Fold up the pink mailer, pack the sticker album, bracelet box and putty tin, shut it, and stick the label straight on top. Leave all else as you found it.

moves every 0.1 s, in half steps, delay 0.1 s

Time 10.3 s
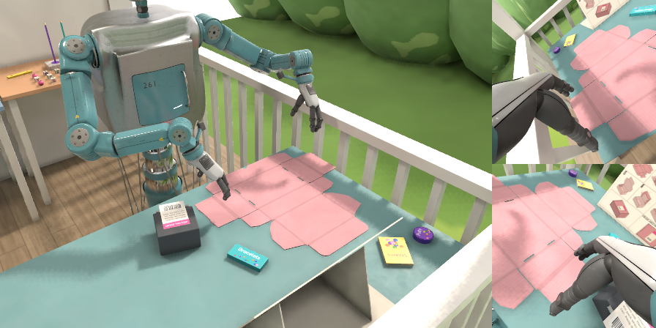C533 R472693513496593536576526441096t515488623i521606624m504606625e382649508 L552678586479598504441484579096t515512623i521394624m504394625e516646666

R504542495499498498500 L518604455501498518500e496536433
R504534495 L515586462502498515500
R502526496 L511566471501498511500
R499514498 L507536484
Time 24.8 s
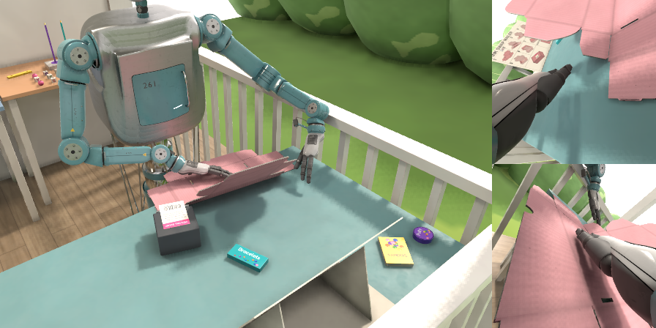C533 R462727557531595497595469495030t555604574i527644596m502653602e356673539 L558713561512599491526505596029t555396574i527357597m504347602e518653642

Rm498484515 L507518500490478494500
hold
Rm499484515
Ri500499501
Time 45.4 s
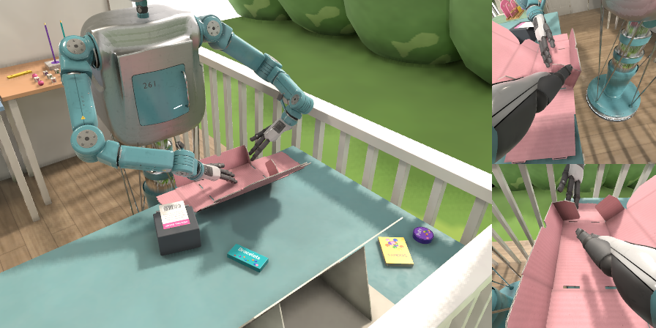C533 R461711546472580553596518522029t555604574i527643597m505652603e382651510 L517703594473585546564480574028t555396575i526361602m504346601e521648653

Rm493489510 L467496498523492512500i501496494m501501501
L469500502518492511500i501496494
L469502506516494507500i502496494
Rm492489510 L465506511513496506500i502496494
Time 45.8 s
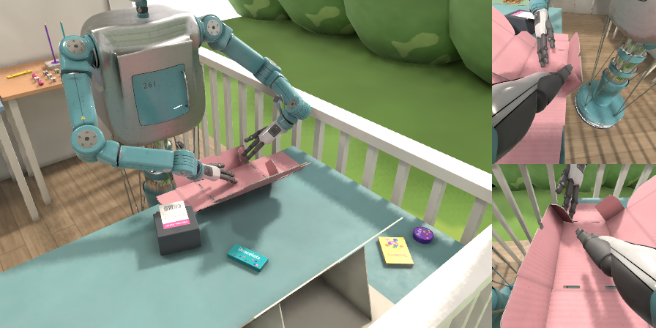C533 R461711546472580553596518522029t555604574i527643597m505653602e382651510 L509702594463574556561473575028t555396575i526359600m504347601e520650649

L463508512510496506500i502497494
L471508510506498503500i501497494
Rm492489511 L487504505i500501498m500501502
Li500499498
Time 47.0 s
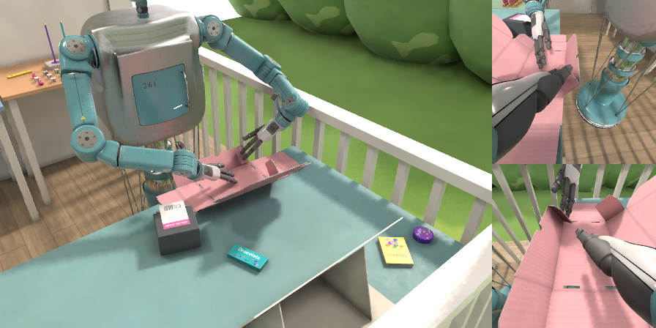C533 R461711546472580553596518523029t555604574i527643597m504653603e382651510 L510701596468580551562477575029t555396575i527357596m505348602e520649653

L549506518459516477500
L547506514461520476500
L549502504463524475500m500500499
Rm493491509 L546494492464526477500
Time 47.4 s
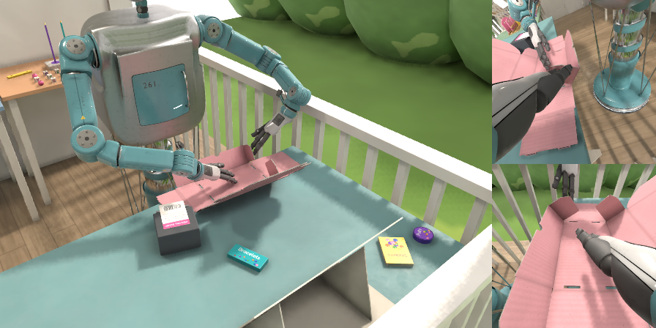C533 R461711546472580553596518523029t555604574i527643597m504653602e382651510 L522703598489595528569487571030t555396575i527357596m505346602e521643663

L539482480467526479500
L524466470474520483500
L500446461483504494500
L482436460489494501500m500500501
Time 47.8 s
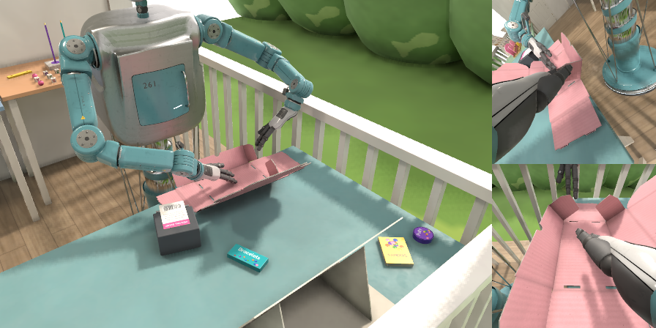C533 R461711546472580553596518523029t555604574i527643597m504653602e382651510 L529697592506600507578491562030t555396575i527357596m505346601e521639666

L476440466493490504500
Rm493491508 L481458474496492505500
L492480486
L498496497499498503500m500500499
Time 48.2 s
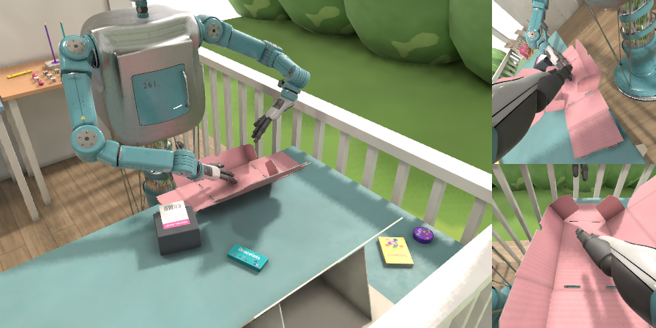C533 R461711546472580553596518523029t555604574i527643597m504653602e382651510 L525686586503600502574496567030t555396575i527357596m505346602e523637665

L500502500
Rm493491509 Lm500500499
Lt502501500i499501502m500500501
Lt517516509i498508510m500505506
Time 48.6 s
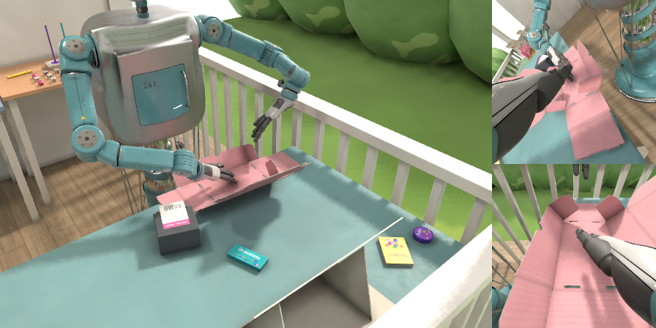C533 R461711546472580553596518523029t555604574i527643597m504653602e382651510 L525686585502600502574497567030t555396575i527357596m505347601e523638665

Lt522544528i496521520m500518515
Lt504573543i496529522m499533520
Lt462590541i496527517m499533515
Lt441576523i498518509m500529508
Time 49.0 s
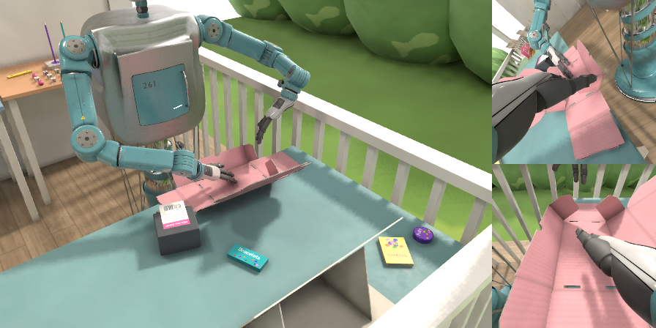C533 R461711546472580553596518523029t555604574i527643597m504653602e382651510 L525686585502600502574497567059t573450610i523381618m504372620e523638665

Lm500516503
Lt479521497
Lt494508498
Lt495503499
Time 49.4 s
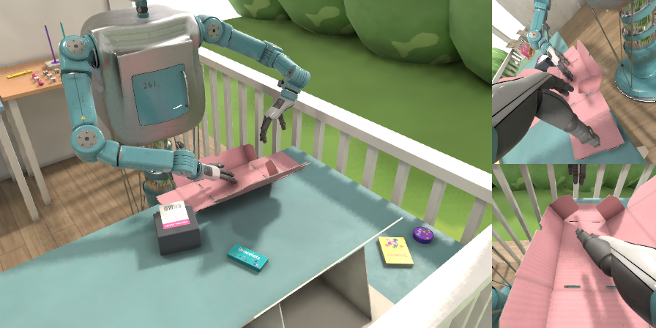C533 R461711546472580553596518523029t555604574i527643597m504653602e382651510 L525686585502600502574497567096t520510624i521394624m504393625e523638665

hold
hold
hold
hold
hold
hold
Rm494491509
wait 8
Rm493491509
hold
hold
hold
hold
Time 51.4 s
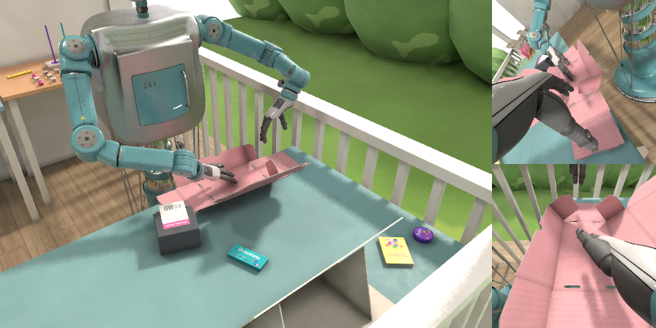C533 R461711546472580553596518523029t555604574i527643597m504653602e382651510 L525686585502600502574497567096t515512623i521394624m504393625e523638665

hold
Rm493491508
hold
hold
hold
hold
Rm493491509
hold
hold
hold
hold
hold
hold
hold
hold
hold
hold
hold
hold
hold
hold
Rm492491509
hold
hold
hold
hold
hold
hold
hold
hold
hold
hold
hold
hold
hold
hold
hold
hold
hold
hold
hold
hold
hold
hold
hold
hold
Rm492492508
hold
hold
hold
hold
hold
hold
hold
Rm492492507
hold
Rm492491508
hold
hold
hold
hold
hold
hold
hold
Rm492491509
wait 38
Rm493491509
hold
hold
hold
hold
hold
hold
hold
hold
hold
hold
hold
Rm492491509
hold
hold
hold
Rm492491508
R489500501 L492500491t500491501i500510501m500506500
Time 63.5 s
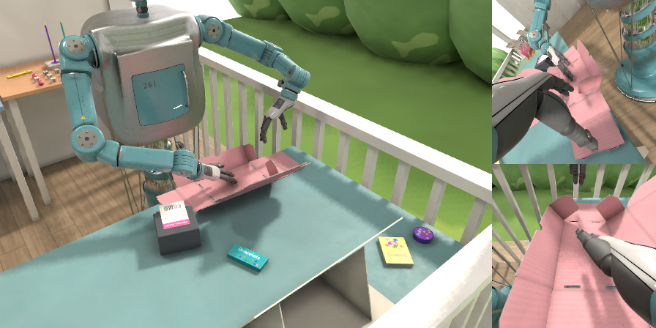C533 R461711546472580553596518523029t555604574i527643597m504653602e382651510 L525686585502600502574497567096t515512623i521394624m504393625e523638665

R484478496497498511500 L474496471498496501500t500485501i500516501m500511500
R473460481490494506500 L454492448497492502500t500485501i500515501m500513500
R458458459477486497500m496495504e466458460 L433486428496490505500t500488500i500513500m500513500
R444464442466480489500m505505495e447452456 L423486417494490506500t500488500i500513500m500512500
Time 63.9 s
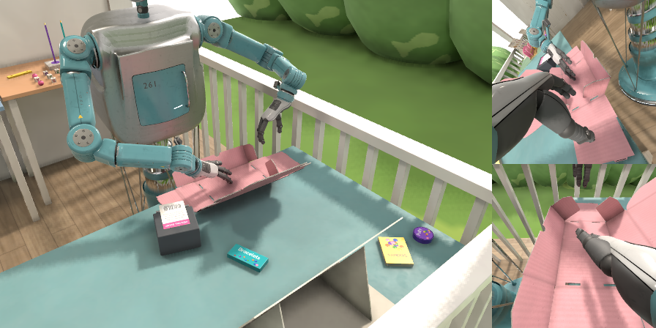C533 R458707544470581550595521524026t555604574i527643597m497646609e380649507 L519685580502600501572498569077t515498624i521409625m504404625e522641662

R435470431459478484500m507508493e432454461 L421486414493488504500t500487500i500513500m500512500
R432474429455476482500m507507494e423456470 L427496420493488504500t500488500i500511500m500512500
R434474425455474482500m503504496e422456476 L438518432496492505500t500491500i500505500m500512500
R441472421460476486500e432456481 L451546447498494504500t500498500i500504500m500505500
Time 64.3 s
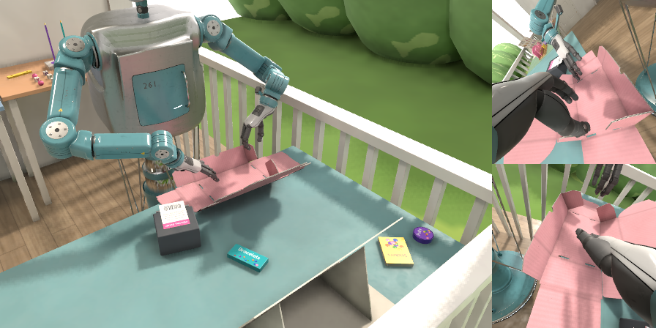C533 R445701529475595519593518533029t555604574i527643597m503652603e366639499 L503683562498600498566503575047t515484624i521424625m504419625e520651648

R452468417468480496500m501501499 L466574462t500498500m500505500
R468462412475486505500 L476590474t501494499i500505500m500502500
R482458409483492514500 L483592482t500499500i500501500m500501500
R499462406489496520500 L490578487t500495499i500503499m500502499
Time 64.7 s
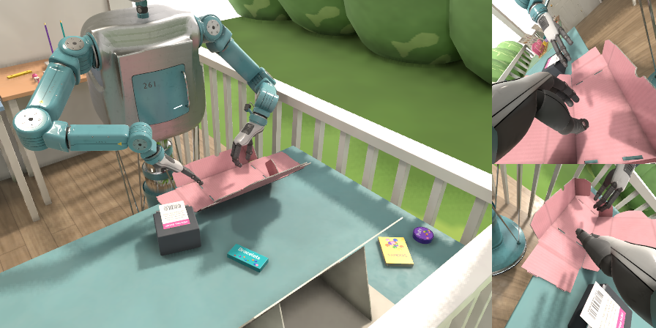C533 R434694510479597491588523541030t555604574i527643597m504654602e354630495 L494697552496600497564505577036t515479624i521428625m504427625e513659641

R518470411491500521500 L494556494t500501500i500498500m500501500
R531478425492502518500 L499540498t500501500
R532488443494504513500 L500534500
R532504456495506507500 L500526500
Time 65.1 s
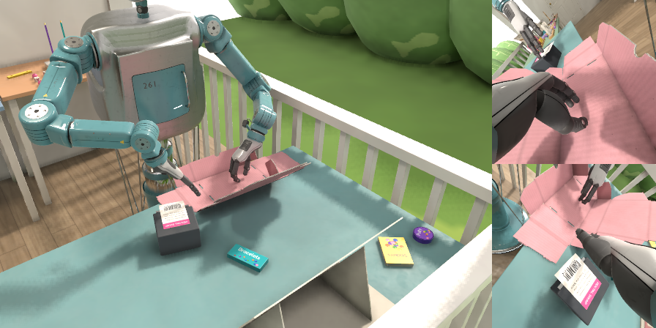C533 R436687491465592484583538540030t555604574i527643597m505654602e364624492 L493710551497600497564505577034t515477624i521429625m504428625e509662640

R537526465496506505500
R541544474498506501500
R534558487500506500500 Lt499500501
R525562504e531522514
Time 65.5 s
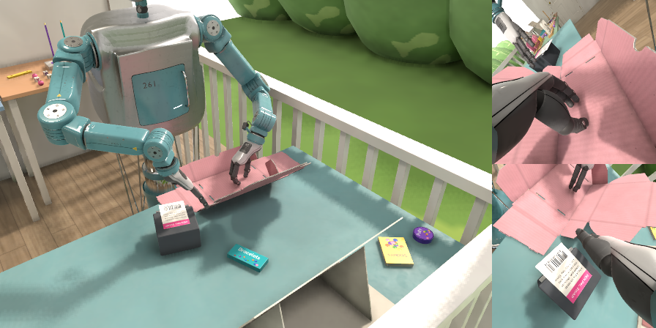C533 R444691483461591484583542535030t555604574i527643597m505654602e375626494 L493712550497600497564504577035t516478624i521428625m504428625e508663639

R522560518496500498500 Lt498501501
R512548530496496498500
R497526539500490496500
R485508543506490490500
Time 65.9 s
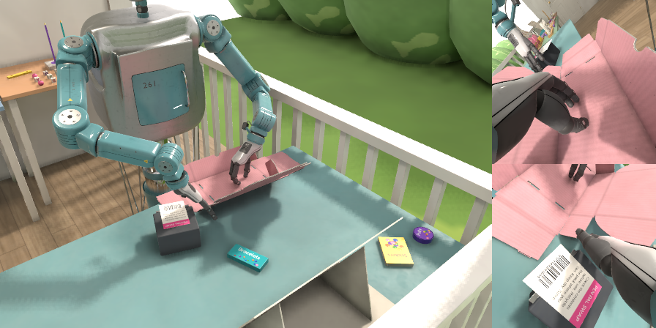C533 R448703486461591483584542534030t555604574i527643597m505654602e380631497 L493712550497600497564504577035t516478624i521428625m504428625e508663639

R477498541511494482500
R476492543513498479500 Lt497501500
R479492549510500478500
R486492556510502481500i501501499
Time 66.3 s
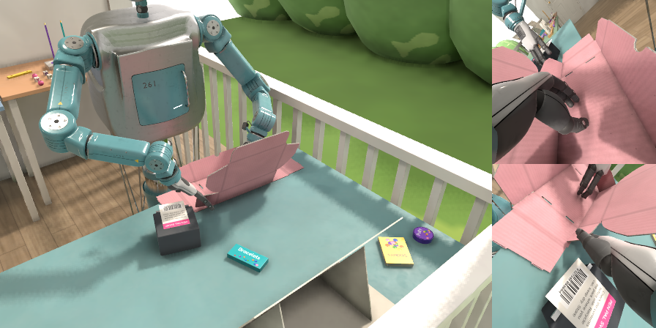C533 R444704496473595487586530540030t555604574i526643597m505654602e369633496 L493712550497600497564504577036t516479624i521428625m504428625e508663639

R493492564509506483500 Lt497501501
R503494565506506487500i502501498
R517500557506506490500
R530508545505506493500i503502497e515514505 L502516503
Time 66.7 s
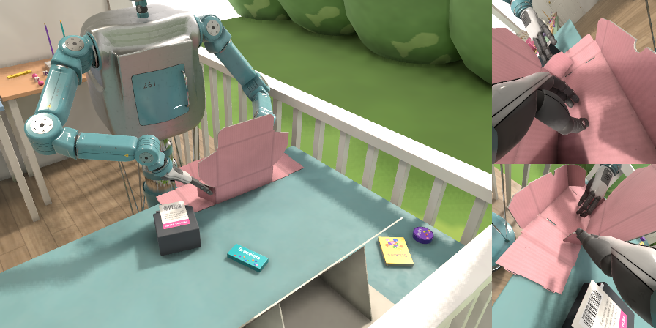C533 R443702509485599493591517538029t555604574i525642598m504654602e360636497 L493712550497600497564504577036t515479625i521428625m504428625e508663639

R541516536503506494500i500501500m502502498e529516506
R547522526501506495500m503503497
R544528512501504497500i499499501m501502497
R538530501500504500500m501502497
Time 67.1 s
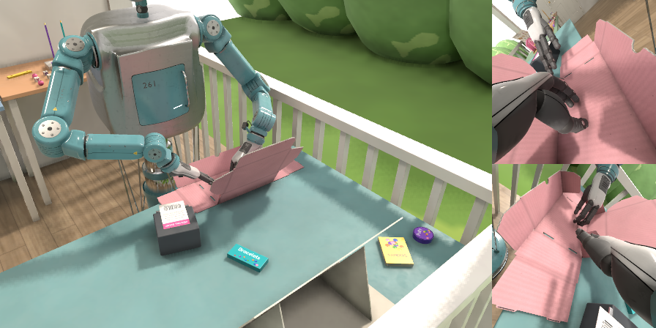C533 R451705517490599496594511533029t555604574i527645596m504652604e364639499 L493712550498600497564504577036t514479625i521428625m504428625e509663639

R534528495m500503496
R527524494
Lt499500499
hold
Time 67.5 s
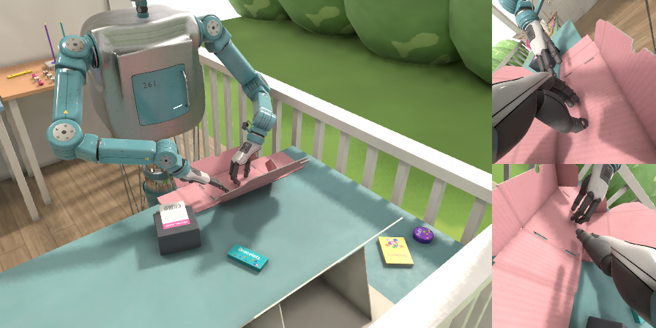C533 R457711517490599496594511532030t555604574i527643597m506654600e372643501 L493712550498600497564504577036t514479625i521428625m504428625e509663639

Rm499500500
hold
Rm498499501 L499514503
Lt499500501
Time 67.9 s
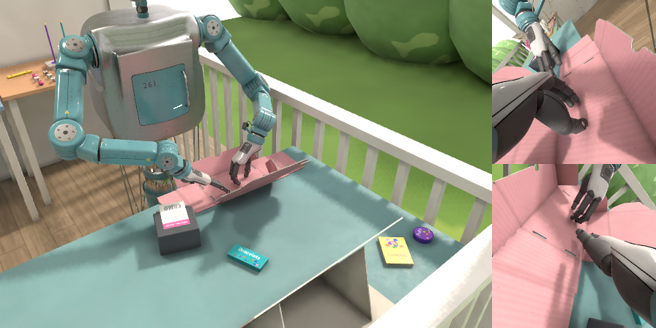C533 R458711517490599496594511532030t555604574i527643597m505655600e372643501 L493712550498600497564504577036t515479624i521428625m504428625e508663639

R502502496m498499502
Lt500500501
hold
Rm499500500
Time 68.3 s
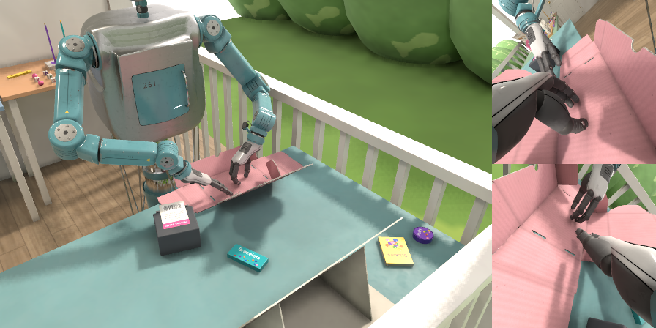C533 R458711517490599496594511532030t555604574i527643597m504654601e372643501 L493712550498600497564504577036t515479624i521428625m504428625e508663639

hold
R499500498
R481482495500498500500
R458462492501494502500m499500499
R440460476499490503500 Lt500501501
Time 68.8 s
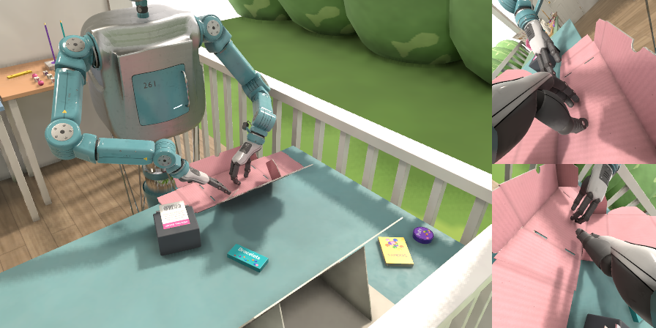C533 R455708516490599496594511533030t555604574i527643597m504655601e370642501 L493712550498600497564504577036t515479624i521428625m504428625e509663639

R431470464499488503500m500498501
R416494479504492491500m500499501
R402516505512496477500m501499501
R387520528514496476500
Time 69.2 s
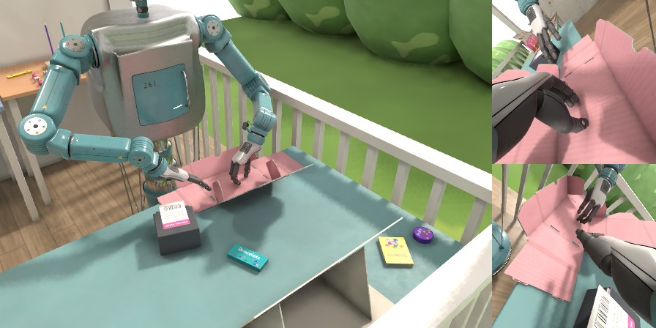C533 R439704512495600497592506540029t555604574i527643597m504653601e355636498 L493712550497600497564504577036t515479625i521428625m504428625e509663639

R380514541508496482500
R386512551504496491500
R399512560
R416518575501502502500
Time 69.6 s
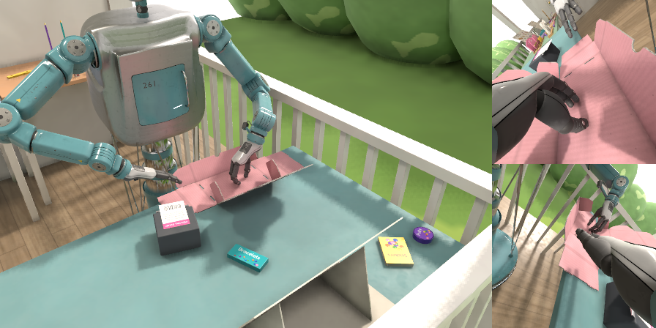C533 R414707521507600502590493542029t555604574i527643597m504653602e328631506 L493712550498600497564504577036t515479625i521428625m504428625e509663639

R437528587500504504500
R479536576
R519542554500502504500
R545536527500502504500e543556498 Lt501500500
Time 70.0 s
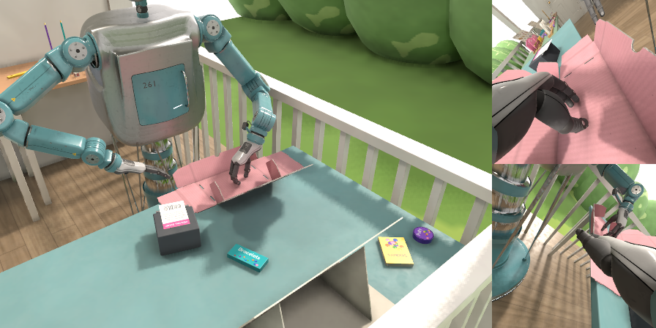C533 R405713538505600502591494540029t555604574i527643597m505653602e319631512 L493712550498600497564504577036t515479625i521428625m504428625e509663639

R556522505503502505500
R552496482509504508500
R541468472514506513500m500501500
R543456475520506514500
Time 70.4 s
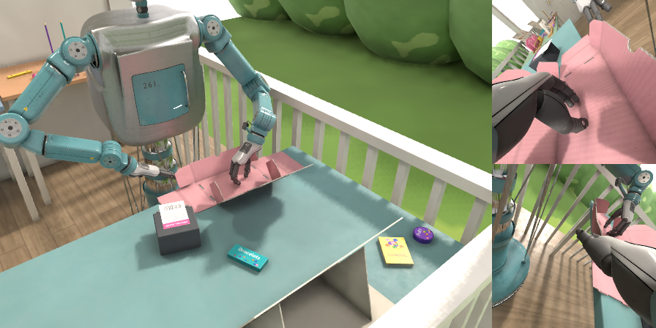C533 R415715538500600506593498538029t555604574i527643597m505653602e329640510 L493712550498600497564504577036t515479624i521428625m504428625e509663639

R550456487523508517500m499500500
R553464500525510520500
R549470509525510520500m498502498
R544478516525508520500m498503497
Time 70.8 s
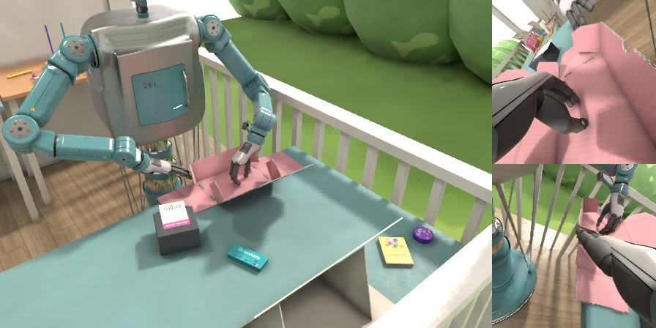C533 R425707537487596523594505532028t555604574i527643597m505651605e339640504 L493712550498600497564504577036t515479624i521428625m504428625e509663639

R537484520526508522500m499503496
R532486523525510523500
R528488525525510523500
R525492527525510523500m501500500
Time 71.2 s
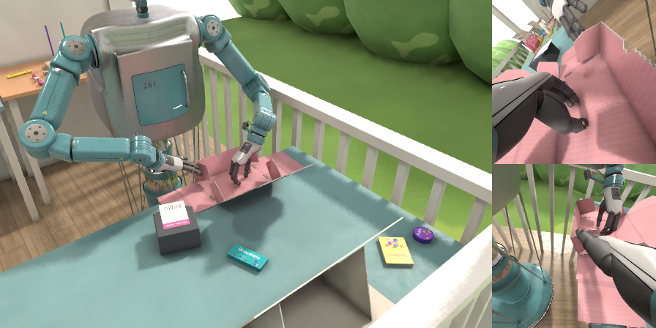C533 R431703542474587542595515528029t555604574i526643597m504654601e351643502 L493712550498600497564504577036t515479624i521428625m504428625e509663639

R523496528522508522500i501500500 Lt500501501
R517500530518508520500
R513506532514506517500i501500500m500500501
R508512534512504514500
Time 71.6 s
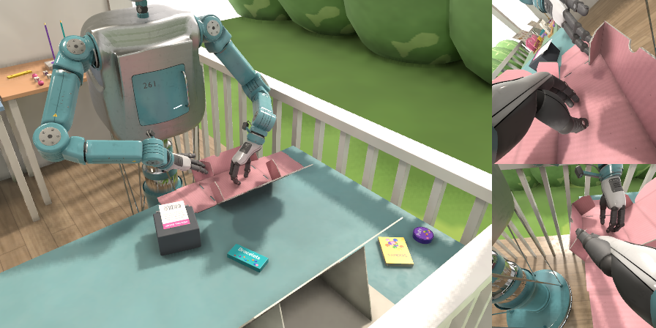C533 R435701549465574557593525525029t555604574i527643597m504654601e360646503 L493712550498600497564504577036t515479625i521428625m504428625e509663639

R507514533510504510500
R503510521m500501499
R502504508501502502500i500501500m500500499
hold
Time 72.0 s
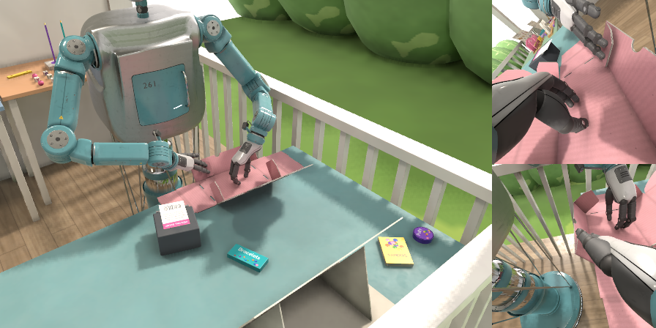C533 R436703555462569562592530524030t555604574i527643597m504655600e363649505 L493712550498600497564504577036t515479625i521428625m504428625e509663639

Rm501500499
R500500496500498500500m501498502
R494494473491494492500
R486488448481490479500
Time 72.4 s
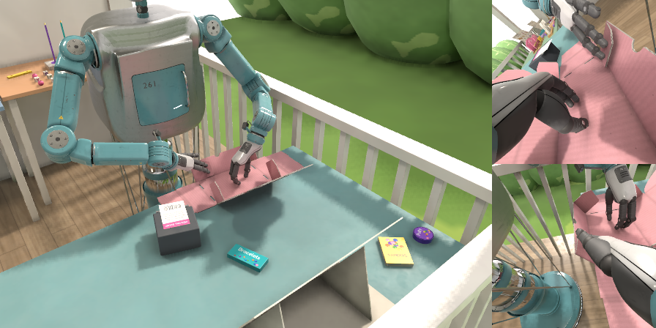C533 R436703554462570561592529524030t555604574i527644597m505654600e363649505 L493712550498600497564504577036t515479625i521428625m504428625e509663639

R476492442471488470500m500498503 Lt500501500
R467502450465488467500m500500501
R461514456462486466500m500501500
R456520459459484464500
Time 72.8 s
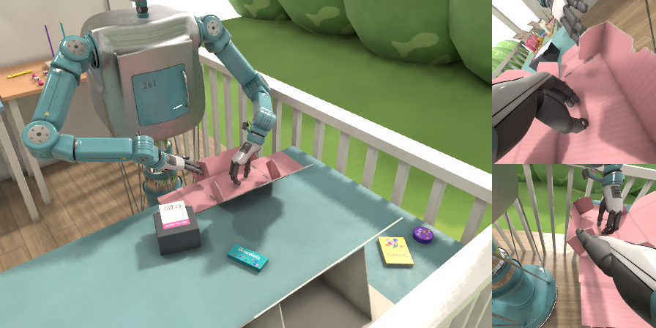C533 R431703542476588540595514528030t555604574i527644597m505653603e353644503 L493712550498600497564504577036t515479624i521428625m504428625e509663639

R450524462456484463500e418470510 L500516507
R445528465457486465500m499501498 L499516510
R433534483467500470500 L500514512t501501500
R418536505478516478500 L501514513
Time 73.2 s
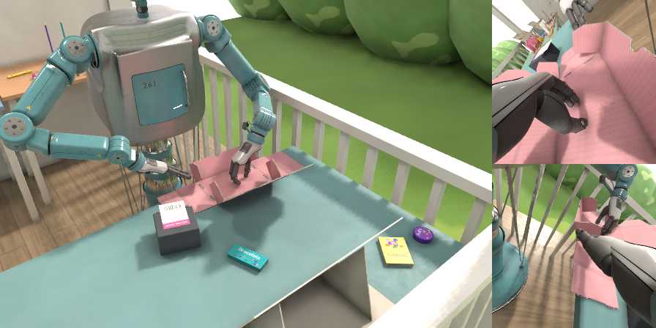C533 R420709533498600508594499535030t555604574i527644597m504653603e335638505 L493712551498600497564504577034t514477624i521428625m504428625e509663640

R416532523489526485500m500501498 L499514514t502503501
R424530532497528490500m500502497 L498514513t503505501
R428530535500530491500e436488557 L500514512
R439540530502530492500m500503497 L499514514t505508502
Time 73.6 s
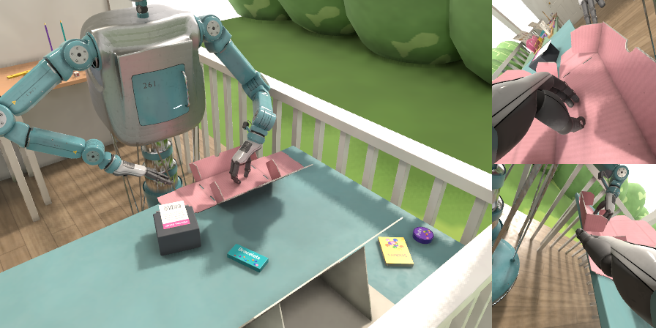C533 R403716538510600501598490517029t555604574i527644597m504651605e316634517 L493712552498600496564505577031t512474623i521428625m504428625e509662641

R452556525502528492500 L498512517t506510502
R470564512500522496500m500503496 Lt507511503
R489558501498512501500m500502497 Lt507512503
R502538496499506503500m500500499 L500514507t507512502
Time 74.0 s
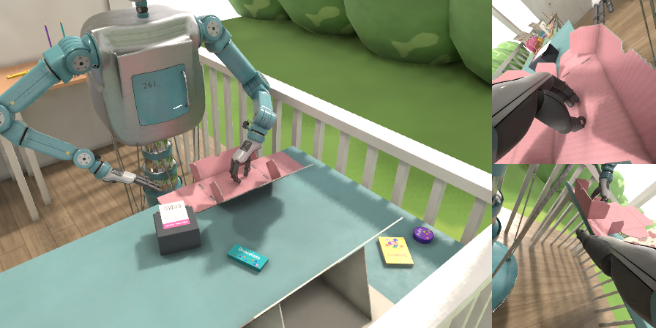C533 R395727542515599500599485499030t555604574i527644597m504654602e308638531 L493712553497600496564505577031t513474623i521428625m504428625e509662643

R505516497m500499501 L500514509501500502500t507513502
Lt507513502
R501500502 Lt506513501
L500516507t505513501
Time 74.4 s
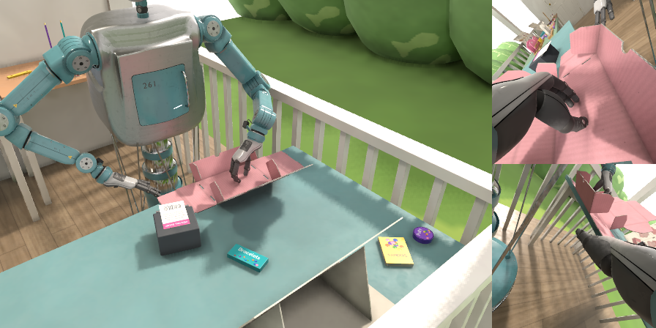C533 R395730541514599500599486497030t555604574i527644597m504653602e309642533 L493712553497600495564505577034t516477624i521428625m504428625e509662643

R512500484
R527498462
R532496452 Lt504512501
R530492455500500500500
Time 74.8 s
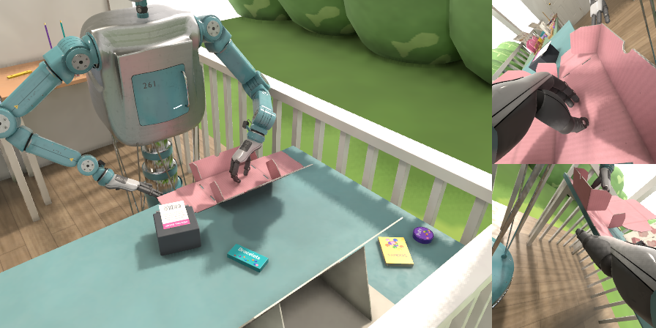C533 R399730536514599499599486497030t555604574i527644597m504653602e311642530 L493712553497600496564505577035t516478624i521428625m504428625e509662643

R521476472 Lt503512501
R512456489
R506446499500498500500
R505446501500496500500 Lt502512501
